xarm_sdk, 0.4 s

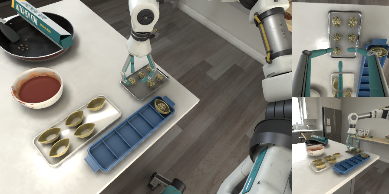R 522 -159 57, -1 0 -100, -82 57 1, 55, tips 0 -34 199, 29 17 199, -29 17 199. Base. Camera 235 261 656, 27 -51 -81, -77 -62 14
arm.set_servo_cartesian([522.4, -159.5, 57.3, 179.6, -0.6, -124.9])
arm.set_gripper_position(270)
arm.move_thumb(0.0, -34.4, 199.5)
arm.move_index(29.4, 17.3, 199.4)
arm.move_middle(-29.2, 17.1, 199.5)
base.move(0.0, 0.0, 0.0)

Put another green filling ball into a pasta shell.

arm.set_servo_cartesian([534.9, -160.0, 52.9, 179.7, -0.1, -124.6])
arm.move_thumb(0.0, -33.8, 199.5)
arm.move_index(29.6, 17.3, 199.4)
arm.move_middle(-29.4, 17.2, 199.5)
base.move(0.1, -0.2, 0.0)
